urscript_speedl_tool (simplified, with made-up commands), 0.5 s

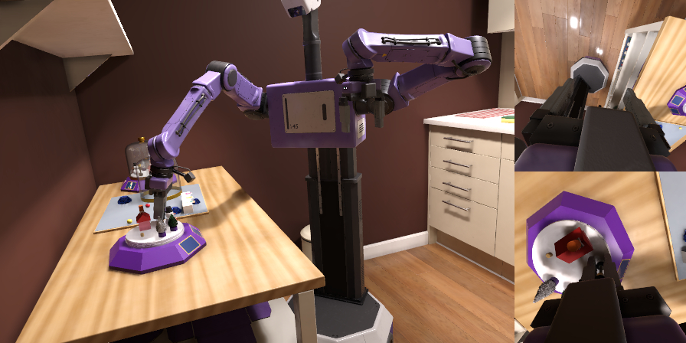R -340 370 1057, -22 97 0, -1 0 100, 17. L 280 156 1021, 0 100 0, -96 0 -28, 94. Base. Camera 459, -3 24 97, 99 10 0

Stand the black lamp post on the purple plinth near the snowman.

right: speedl(in_tool([-0.003, 0.000, 0.014, 0.00, 0.00, 0.00]), a=5)
right: rq_move(254)
left: speedl(in_tool([0.000, 0.000, 0.000, 0.00, 0.00, 0.00]), a=5)
left: rq_move(0)
set_base([0.000, 0.000, 0.000])
